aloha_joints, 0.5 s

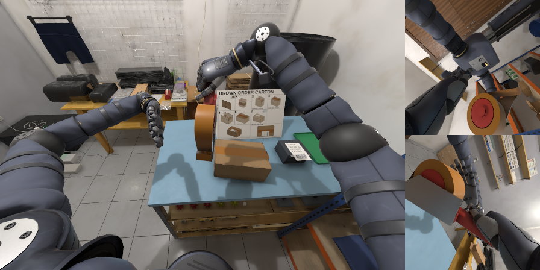R joints 90 0 -55 58 104 -78 -74, 574 149 1175, 30 39 -87, -57 81 16, 0, tips 66 96 78, 22 43 80, 5 42 75, -12 40 69, -28 43 67. L joints 69 62 -70 92 -3 96 10, 423 182 1139, 5 -100 2, 99 5 -16, 30, tips 55 -104 75, 27 -144 97, 4 -153 102, -18 -145 97, -40 -123 85. Torso joints 680. Base. Head 17 43. Camera 135 24 1396, 70 22 -68, 30 -96 0
[1.212, 1.089, -1.217, 1.608, -0.047, 1.671, 0.167, 0.31, 0.055, -0.104, 0.075, 0.027, -0.144, 0.097, 0.004, -0.153, 0.102, -0.018, -0.145, 0.097, -0.040, -0.123, 0.085, 1.569, 0.003, -0.954, 1.019, 1.819, -1.364, -1.290, 0.00, 0.066, 0.096, 0.078, 0.022, 0.043, 0.080, 0.005, 0.042, 0.075, -0.012, 0.040, 0.069, -0.028, 0.043, 0.067, 0.680, 0.000, 0.000, 0.000, 0.300, 0.749]

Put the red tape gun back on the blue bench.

[1.212, 1.093, -1.215, 1.611, -0.044, 1.676, 0.167, 0.31, 0.055, -0.104, 0.075, 0.027, -0.144, 0.097, 0.004, -0.153, 0.102, -0.018, -0.144, 0.098, -0.040, -0.123, 0.085, 1.577, -0.008, -0.955, 1.005, 1.823, -1.375, -1.282, 0.00, 0.064, 0.095, 0.079, 0.021, 0.043, 0.075, 0.005, 0.043, 0.070, -0.012, 0.042, 0.065, -0.028, 0.044, 0.065, 0.680, 0.035, -0.001, -0.089, 0.298, 0.749]
